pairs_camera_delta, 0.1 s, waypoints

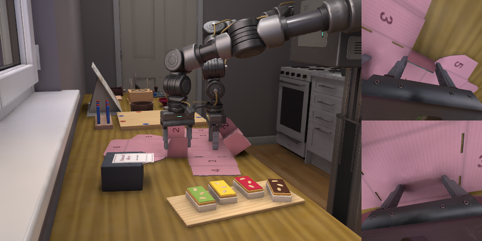R 126 85 1316, -1 97 23, -5 -23 97, 99. L -12 84 1180, 0 97 23, -96 7 -28, 71. Camera 1206, 0 -97 -23

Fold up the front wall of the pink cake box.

R: position x=+0 y=+11 z=+4 rotation rx=+0.0 ry=-0.2 rz=-0.3 grip=-1 | L: position x=+8 y=-12 z=-3 rotation rx=-0.2 ry=-0.7 rz=+0.2 grip=-1
